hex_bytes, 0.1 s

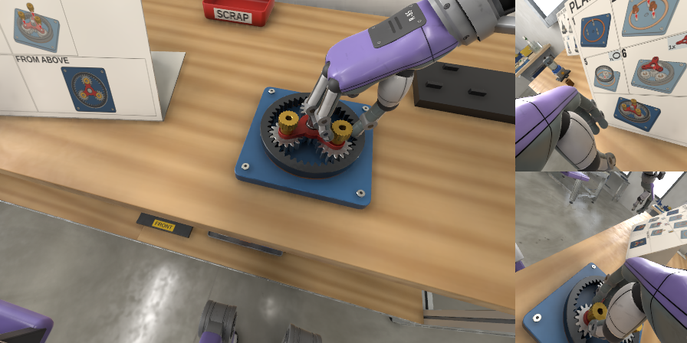R 109 236 203, 0 100 -1, -100 1 4, 20, tips 15 27 124, 24 63 125, 7 62 125, -10 40 61. L -475 193 237, 0 100 0, 70 0 -71, 36, tips 15 -21 124, 24 -72 125, 6 -72 125, -10 -40 66. Base. Head 15 60. Camera 305, 0 86 50, 100 0 0

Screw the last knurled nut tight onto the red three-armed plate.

80080080080A808A37F26800800800800800800800800800800800800800800800800800800A0B800800800800800800800800800800800800800800800800800
